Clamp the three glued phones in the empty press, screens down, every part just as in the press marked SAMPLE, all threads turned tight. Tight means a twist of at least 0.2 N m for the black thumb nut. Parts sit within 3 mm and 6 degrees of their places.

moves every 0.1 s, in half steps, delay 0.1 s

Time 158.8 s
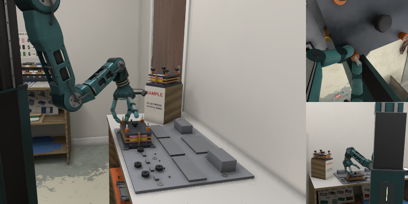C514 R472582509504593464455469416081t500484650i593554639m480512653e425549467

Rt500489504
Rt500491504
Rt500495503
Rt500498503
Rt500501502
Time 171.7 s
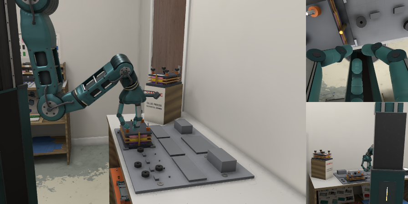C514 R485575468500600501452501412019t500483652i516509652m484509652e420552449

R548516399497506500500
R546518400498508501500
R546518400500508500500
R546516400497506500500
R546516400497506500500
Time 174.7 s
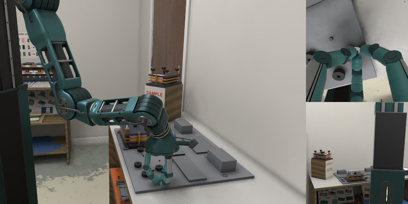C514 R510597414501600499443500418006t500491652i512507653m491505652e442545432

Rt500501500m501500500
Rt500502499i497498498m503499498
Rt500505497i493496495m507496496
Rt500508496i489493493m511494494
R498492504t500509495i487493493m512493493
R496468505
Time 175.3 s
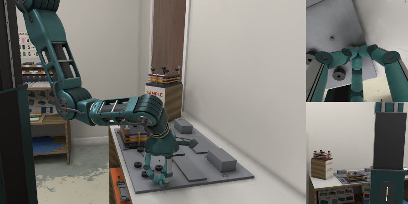C514 R509597414501600499443500418004t500491653i510506653m491505653e441545432

R493444517
R483428542
R472436567500498500500
R463456589500496500500
R458474599501494502500
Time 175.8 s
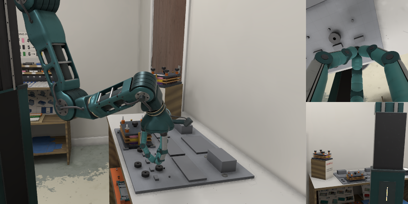C514 R505583424501600499444500417004t500491653i510506653m491505653e439546436

R458482602501494502500
R458484602501494502500
R456484603
R458484602500496500500
R458484602500494500500
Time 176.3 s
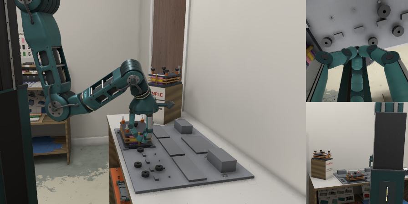C514 R494578452501600499447500415004t500491653i510506653m491505653e428550446

R457484600
R458484602503496500500
R458484602503494500500
R458482602
R457482600500496500500
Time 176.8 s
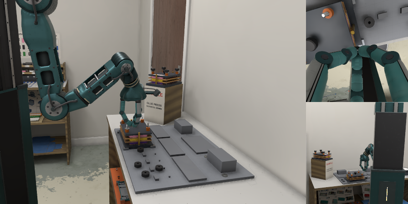C514 R483573479501600499452499413004t500491653i510506653m491505653e420552451

R458484602500494500500
R460484601
R460486598503496500500
R466500579503496500500
R478520548
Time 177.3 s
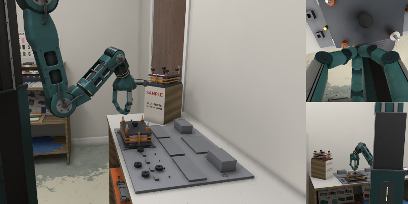C514 R472569505501600499455499411004t500491653i510506653m491505653e422551457

R491526521501498502500
R498516504
R500504500
hold
hold
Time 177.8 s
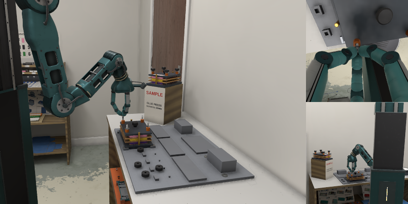C514 R470573509500600499456499410004t500491653i510506653m491505653e420551457

R501504502
R503508500
R503510500
R502510499
R500508500
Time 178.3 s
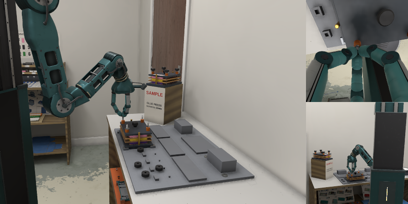C514 R470574510501600499456500410004t500491652i510506653m491505653e420551457

hold
hold
R502508499
R500506497
R502506499
R503506500
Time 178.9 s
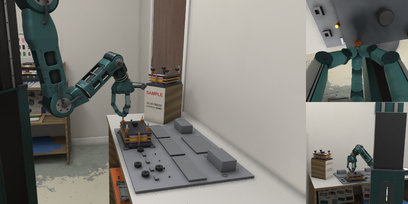C514 R470574510501600500456500410004t500491652i510506653m491505653e420551457

hold
R501506502
R500506503
hold
R498506501
R497506500
hold
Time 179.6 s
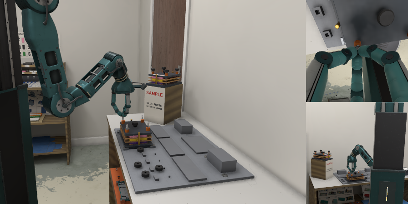C514 R470574510501600499456500410004t500491652i510506653m491505653e420551457

R498506497
R500506497
hold
hold
R500508500
hold
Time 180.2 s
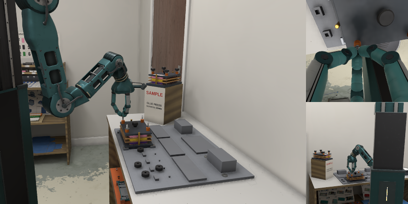C514 R470574510501600500456500410004t500491652i510506653m491505653e420551457

hold
R500508497
R502506496
hold
R504506499
R504506502
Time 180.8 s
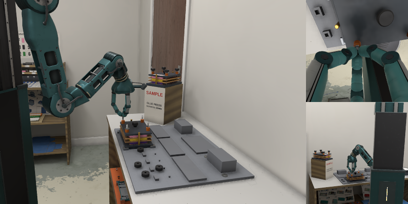C514 R470574510501600500456500410004t500491652i510506653m491505653e420551457

R502506503
R498506504
R496506505
R494506502
R493506497
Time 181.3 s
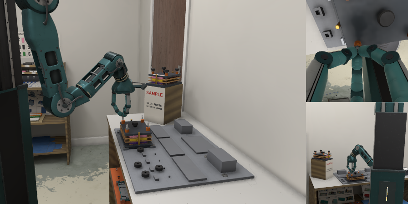C514 R471574510501600499456500410004t500491652i510506653m491505653e420551457

R495506496
R498506494
R500506493
R503506493
R503506498
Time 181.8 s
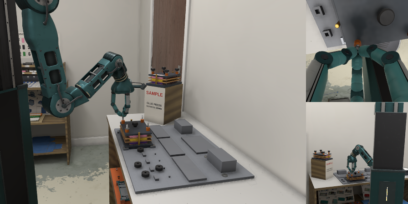C514 R470574510501600500456500410004t500491652i510506653m491505653e420551457

R501504504
hold
hold
hold
R501514502t500512493i484491489m516491489
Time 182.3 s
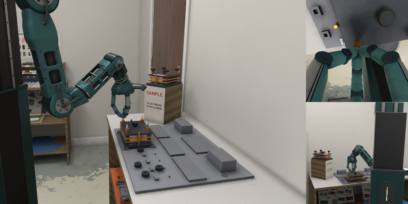C514 R470575509500600499456499410004t500491652i510506653m491505653e420551457

R501526502t500513493i483490489m517490489
R501522502
hold
hold
hold
Rt500495499i504502500m496502500
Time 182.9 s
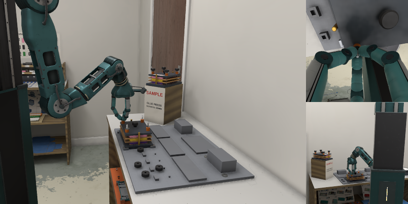C514 R470579509501600499456499410004t500491652i510506653m491505653e419552455

hold
hold
Rt500495500i504502500m496502500
Rt500495499i503502500m496502500
Rt500495499m496502500
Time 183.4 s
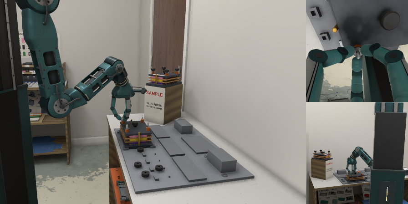C514 R470579510500600499456499410014t500485651i514508653m487507652e418552455

Rt500493500i502501500
Rt500491501m498501500
Rt500491502
Rt500490502
Rt500490501
